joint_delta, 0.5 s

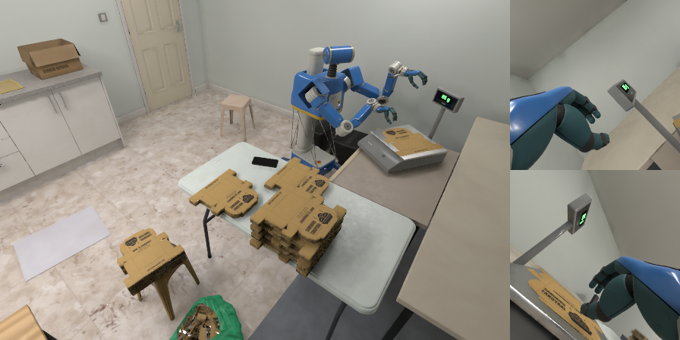R joints 56 0 -62 98 -48 -113 67, 555 92 886, 77 -30 -57, 53 -21 82, 32, tips 15 23 125, 21 70 125, 4 70 125. L joints 39 48 15 129 35 -86 25, 572 308 1092, 72 -1 -69, -69 1 -72, 32, tips 15 -23 124, 21 -70 125, 4 -70 125. Torso joints 416. Base. Camera 1272 -1753 1832, -60 50 -63, 64 77 0

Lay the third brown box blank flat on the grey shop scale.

R479408637595445475288500t500500500i500500500m500499500 L501500499499500500500501t500501500i500500501m500500500 B500500500
